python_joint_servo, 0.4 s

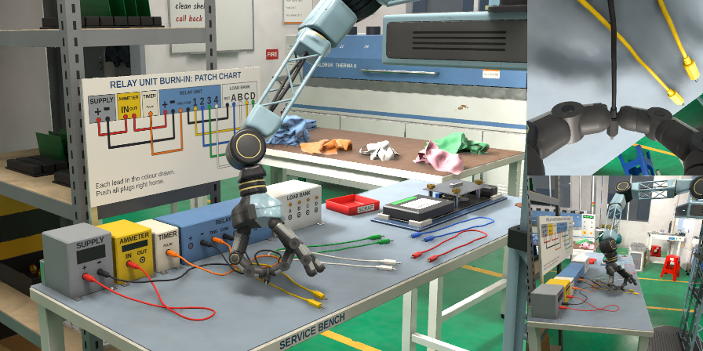R joints 14 90 41 99 -67 42 -157, 488 229 51, -37 7 -93, -69 -69 23, 4, tips 0 -16 158, 30 106 172, 0 12 160, -30 95 176. Torso joints 852. Base. Camera -629 1091 571, 78 -59 -21, -61 -79 -1
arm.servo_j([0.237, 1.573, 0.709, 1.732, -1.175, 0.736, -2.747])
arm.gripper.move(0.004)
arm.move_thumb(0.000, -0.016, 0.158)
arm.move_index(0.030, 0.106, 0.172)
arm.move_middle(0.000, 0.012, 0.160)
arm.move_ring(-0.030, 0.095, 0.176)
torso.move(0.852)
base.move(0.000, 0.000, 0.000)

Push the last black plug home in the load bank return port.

arm.servo_j([0.379, 1.471, 0.717, 1.809, -1.082, 0.674, -2.595])
arm.gripper.move(0.000)
arm.move_thumb(0.000, -0.010, 0.154)
arm.move_index(0.030, 0.108, 0.171)
arm.move_middle(0.000, 0.003, 0.155)
arm.move_ring(-0.030, 0.094, 0.176)
